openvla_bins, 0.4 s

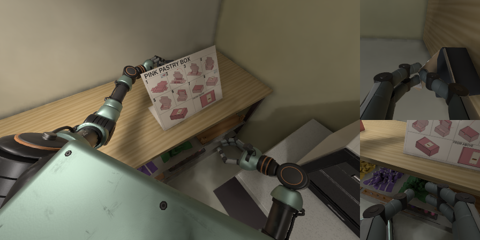R 178 112 566, -62 -21 76, 63 -71 31, 17, tips 0 -18 146, 12 16 146, -12 16 146. L -107 -344 816, 61 -52 60, -13 68 72, 0, tips 0 6 144, 12 -5 146, -12 -5 146. Base. Camera 626, 0 -56 -83

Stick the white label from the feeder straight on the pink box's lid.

128 128 128 128 128 128 35 128 128 128 128 128 128 128 128 128 128 125 122 128 128 128 0 128 128 128 128 128 128 128 128 128 128 128 128
